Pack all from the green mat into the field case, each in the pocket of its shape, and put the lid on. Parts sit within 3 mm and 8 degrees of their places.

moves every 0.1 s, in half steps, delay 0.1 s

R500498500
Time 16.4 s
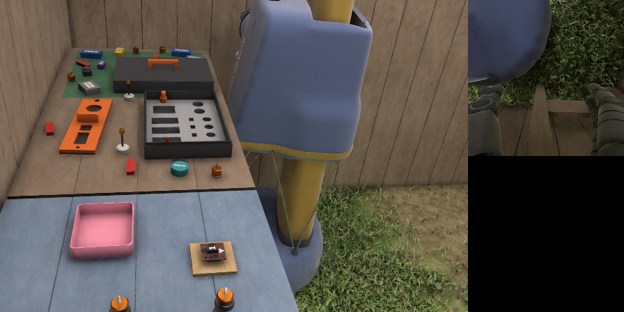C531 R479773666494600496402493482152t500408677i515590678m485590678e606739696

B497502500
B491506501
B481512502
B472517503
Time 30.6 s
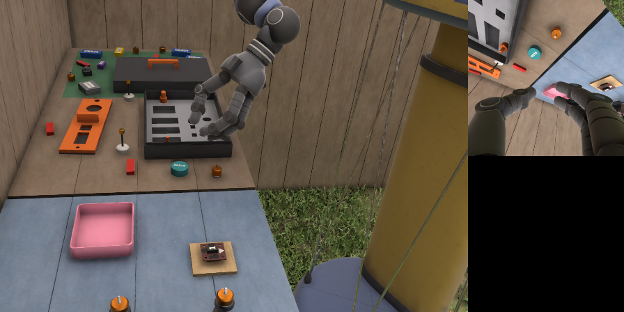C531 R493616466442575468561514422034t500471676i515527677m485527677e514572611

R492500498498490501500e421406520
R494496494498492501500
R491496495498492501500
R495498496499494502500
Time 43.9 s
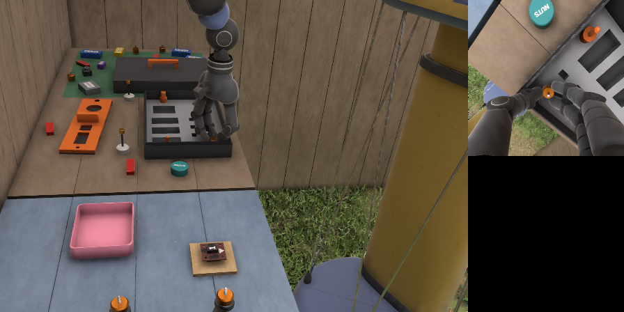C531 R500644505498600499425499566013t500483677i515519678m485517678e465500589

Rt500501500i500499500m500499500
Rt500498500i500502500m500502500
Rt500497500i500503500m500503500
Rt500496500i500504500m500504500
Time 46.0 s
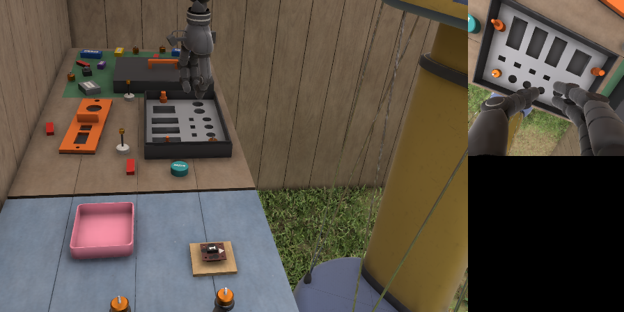C531 R481626544499600500457500590023t500476677i515522678m485522678e487483639

R450498616502534501500
R448498616502534501500
R450498616502534501500
R448496614502534501500
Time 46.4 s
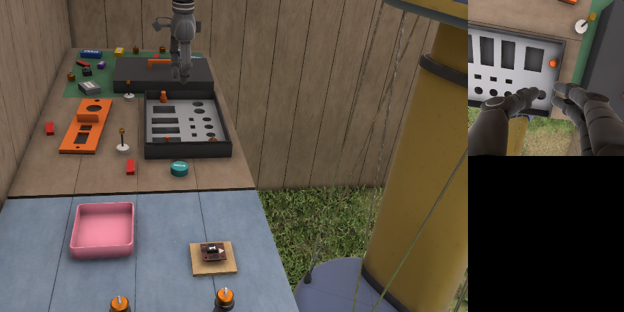C531 R470626569500600500481500598023t500476677i515522678m485522678e502482657

R448496614499536502500
R448496614499534502500
R448496616502534501500
R448496614502534501500
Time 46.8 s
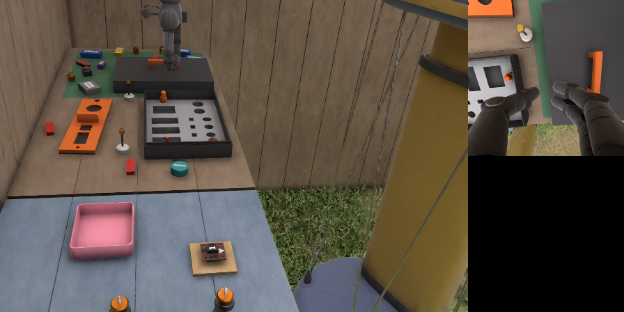C531 R458626594500600500506500600023t500476677i515522678m485522678e515481667

R448498614502534501500
R448496614501534502500
R450496614501534502500
R450496616502534501500
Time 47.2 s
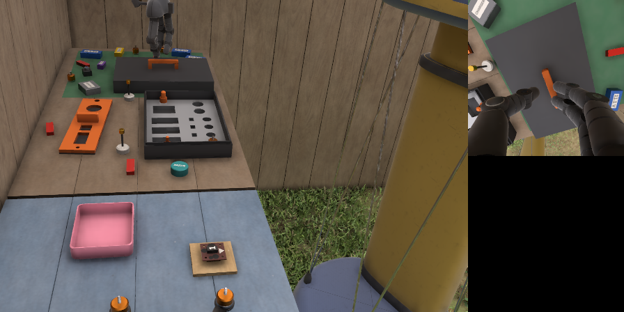C531 R447626619500600500532500595023t500476677i515522678m485522678e522480672

R450496614502534501500
R448498616502534501500
R448498614501534502500
R448498614501536502500
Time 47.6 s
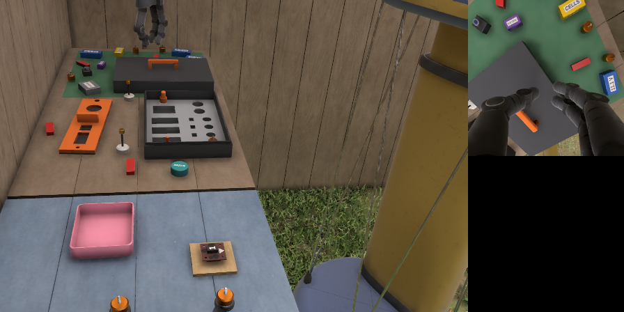C531 R435626644500600500555500584023t500476677i515522678m485522678e522480673

R451506612502534501500
R449516610502532501500
R458530596502528501500e443516460
R469544572503522503500e441518455
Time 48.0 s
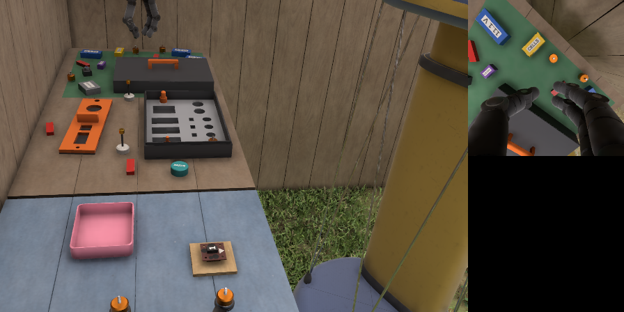C531 R424629668501600499573500568023t500476677i515522678m485522678e515482668

R476548549503516503500
R492540525
R503526505
hold
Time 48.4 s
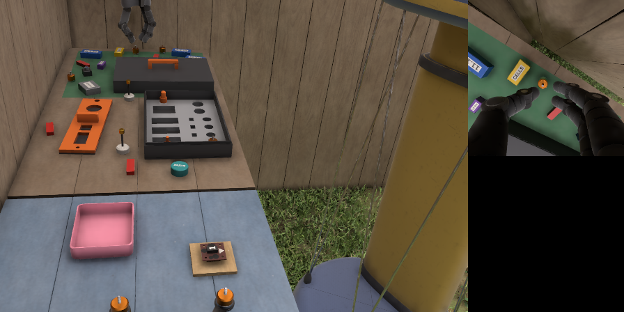C531 R420639676501600500579500561023t500476677i515522678m485522678e508485662

R505498497
hold
hold
hold
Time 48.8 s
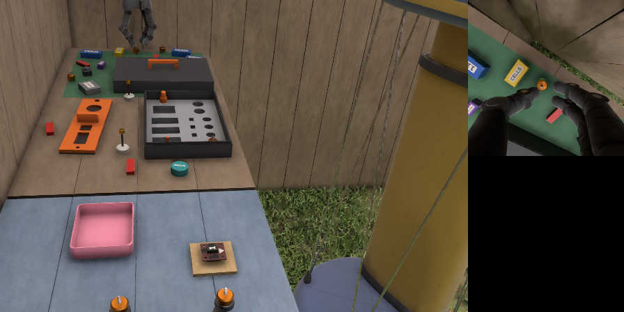C531 R421640676500600500579500561023t500476677i515522678m485522678e509485662

hold
R502494499
R502494499
hold
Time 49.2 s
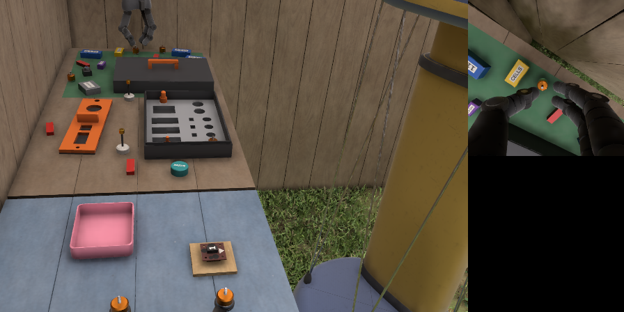C531 R420640676500600500579500561023t500476677i515522678m485522678e508485662

hold
R495502496500502500500t500497500i500503500m500504500
R489510495
R489518495
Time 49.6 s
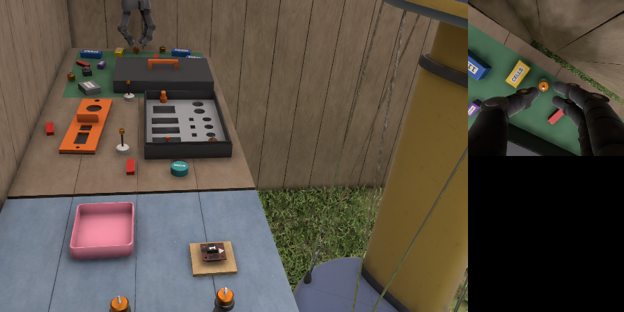C531 R419641676500600500580500561028t500474677i515524678m485524678e506486660

R493520496
R499520498
R502516499
R502508499
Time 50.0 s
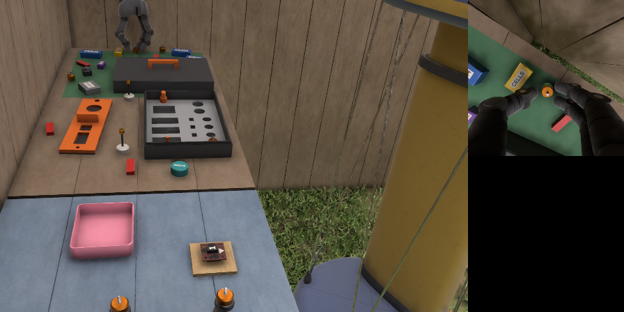C531 R417646675500600500579500561030t500473677i515525678m485526678e503489657

hold
hold
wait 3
R504494501
hold
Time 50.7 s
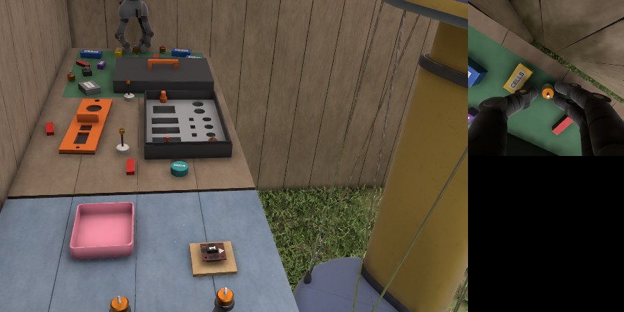C531 R417647675500600500579500561030t500473677i515525678m485526678e503489657

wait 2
Rt500505500i500495500m500494500
hold
Rt500505500m500494500
Rt500505500i500495500m500494500
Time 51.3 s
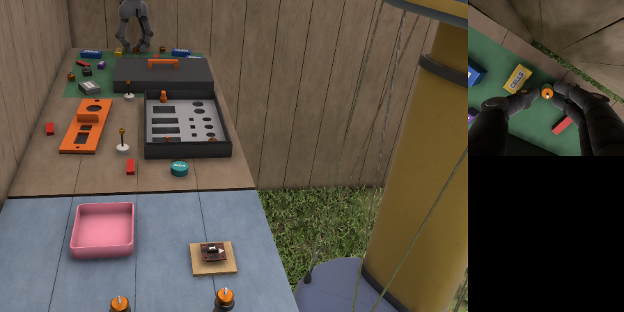C531 R417647675500600500579500561021t500478677i515521678m485521678e503489657

Rt500505500i500495500m500494500
Rt500505500i500495500m500494500
Rt500502499i500499500m500498499
Rt500504498i500498499m500496498
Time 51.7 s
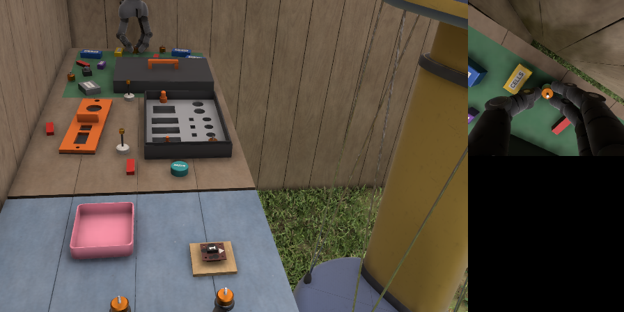C531 R417647675500600500579500561014t500481677i515518679m485517679e503489657

Rt500507497i500496498m500494497
Rt500508497i500494498
R502486499t500509497i500494498m500493498
R502470499t500508497
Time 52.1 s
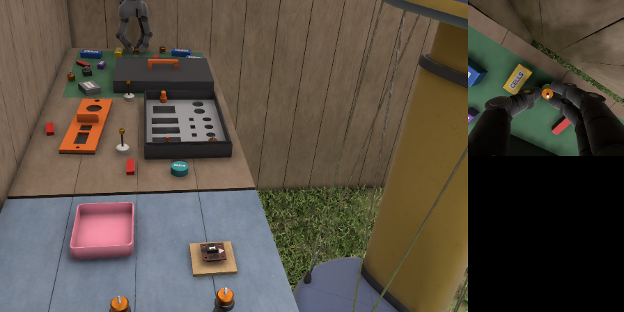C531 R417647675500600500579500561013t500481676i515517678m485516678e503488657

R507448492500498500500
R513426479500496500500
R523418459500490500500
R538422432498482499500
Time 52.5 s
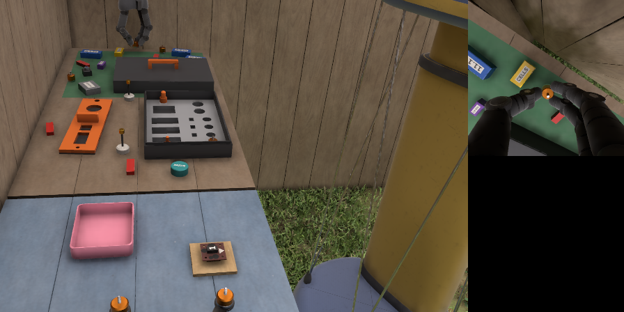C531 R419635673500600500578500562013t500482676i515517678m485516679e512483665

R547440408498478499500
R554462393499474498500
R558480386499472498500
R559492384499470498500
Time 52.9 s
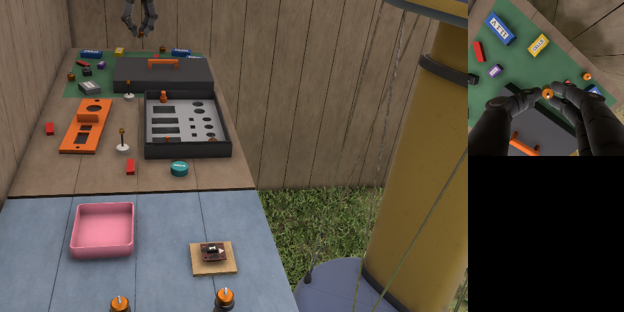C531 R429625653499600500566500575013t500482676i515517678m485516679e521480672

R561498385499470498500
R561498385498472499500
R561498385498472499500
R561498385498472499500
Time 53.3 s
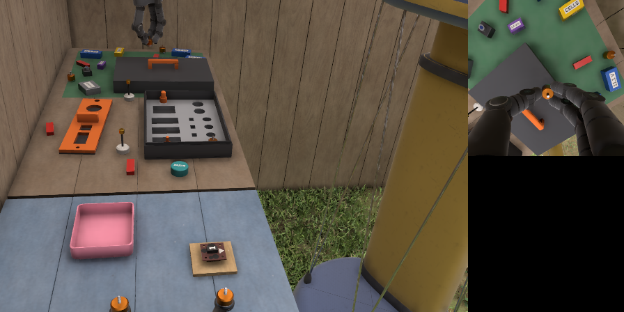C531 R441624629499600501549500587013t500482676i515517678m485516679e522479673

R559498384499472498500
R560498387499472498500
R560498387498470499500
R560496387498470499500
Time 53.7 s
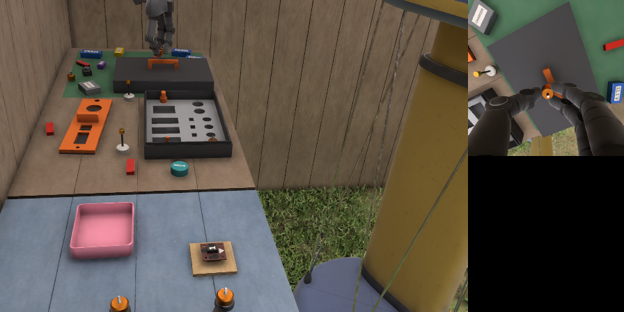C531 R453624605500600501529500596013t500482676i515517678m485516679e517480669

R559496389499472498500e454508467
R559496389499472498500e446504458
R558496386500472500500
R560498387500472500500
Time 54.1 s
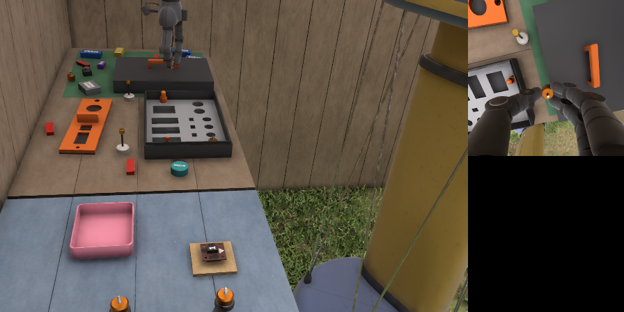C531 R465624581500600500508500600013t500482676i515517678m485516679e506482660

R560498387498472499500
R558496386498472499500
R559496389498472499500e434510423
R559498389499470498500e430510414
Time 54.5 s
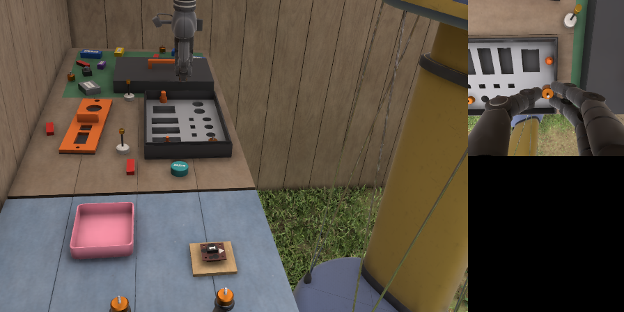C531 R477624556499600500487499599013t500482676i515517678m485516679e492484645

R557498388500470500500e430514407
R560502387500472500500e431520397
R559510390498472499500e439524393
R555522396499474498500e444528391
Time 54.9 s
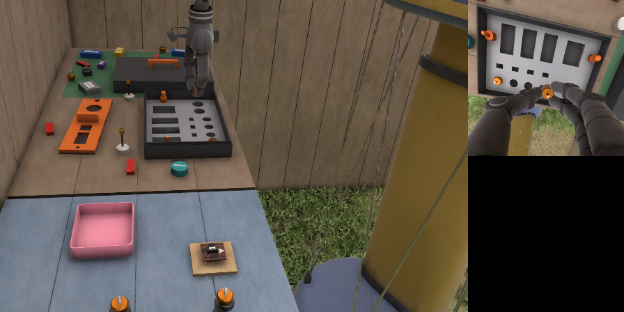C531 R489625532499600501466499594013t500482676i515517678m485516679e476488622

R548536412499478498500
R536550438500484500500
R521550467
R510540488498496499500
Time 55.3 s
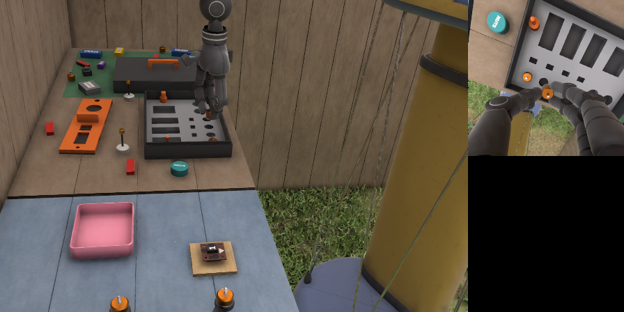C531 R497635516500600501453499588013t500482676i515517678m485516679e469496604

R502524499
hold
hold
hold
